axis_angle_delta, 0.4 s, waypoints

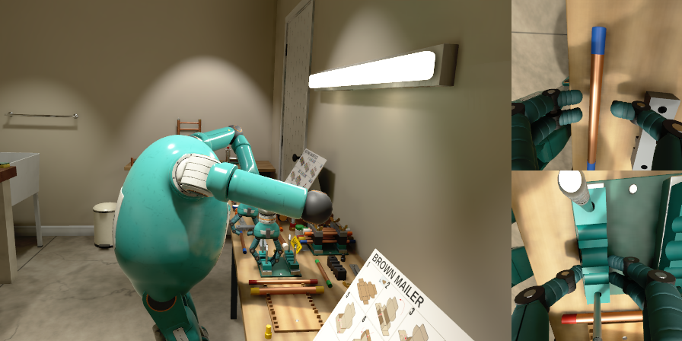R 280 -67 36, 1 1 -100, 99 -17 1, 27, tips 0 -23 146, 12 20 146, -12 21 146. L 265 232 24, -15 2 -99, 98 -14 -16, 30, tips 0 24 129, 12 -23 131, -12 -23 131. Base. Camera -98 -1307 607, 25 95 -19, 97 -25 3

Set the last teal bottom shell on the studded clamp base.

right position: 0.0 -0.1 0.6; gripper: 3.4; thumb: 0.0 -0.3 0.0; index: 0.0 0.4 0.0; middle: 0.0 0.4 0.0
left position: 0.0 0.0 0.0; gripper: 3.0; thumb: 0.0 0.0 0.0; index: 0.0 0.0 0.0; middle: 0.0 0.0 0.0
base: 0.0 0.0 0.0
